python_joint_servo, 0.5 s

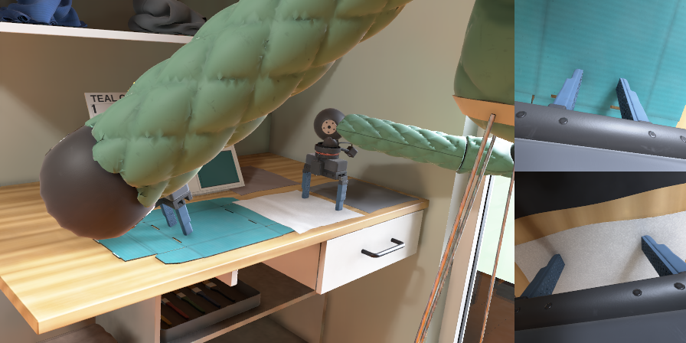R joints 8 35 -24 106 36 -97 125, 624 -322 813, 0 0 -100, -99 11 0, 110. L joints 35 36 -58 93 65 -72 -53, 709 116 818, -4 -37 -93, -99 11 0, 49. Torso joints 885. Base. Camera -84 812 1221, 62 -74 -25, -75 -65 7
right.servo_j([0.146, 0.615, -0.419, 1.845, 0.625, -1.687, 2.186])
right.gripper.move(0.110)
left.servo_j([0.611, 0.627, -1.013, 1.631, 1.142, -1.260, -0.932])
left.gripper.move(0.049)
torso.move(0.885)
base.move(0.000, 0.000, 0.000)

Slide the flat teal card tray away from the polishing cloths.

right.servo_j([0.146, 0.615, -0.420, 1.843, 0.625, -1.686, 2.185])
left.servo_j([0.593, 0.696, -0.991, 1.637, 1.179, -1.248, -0.992])
